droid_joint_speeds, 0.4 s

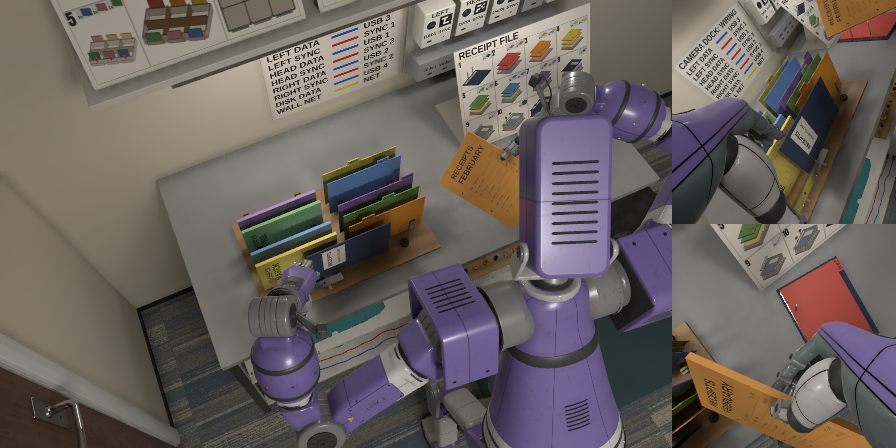R joints 120 59 -77 114 -76 85 -58, 450 -123 272, -21 77 -60, 39 -50 -77, 3, tips 15 39 123, 23 56 125, 6 57 124, -10 43 56. L joints 4 56 83 126 107 -115 -14, 240 420 301, 0 0 -100, -86 51 0, 96, tips 15 12 123, 21 -106 124, 4 -106 125, -13 -107 122. Torso joints 404. Base. Camera -187 447 1432, 45 -11 -89, -30 -95 -4

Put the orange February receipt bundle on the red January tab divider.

[-0.52, 0.59, 0.01, -0.18, 0.30, -0.50, -0.35, 1.00, 0.000, 0.000, 0.000, 0.000, 0.000, 0.000, 0.000, 0.000, 0.000, 0.000, 0.000, 0.000, 0.00, 0.00, 0.00, 0.00, 0.00, 0.00, 0.00, 0.00, 0.000, 0.000, 0.000, 0.000, 0.000, 0.000, 0.000, 0.000, 0.000, 0.000, 0.000, 0.000, 0.000, 0.000, 0.000, 0.000]
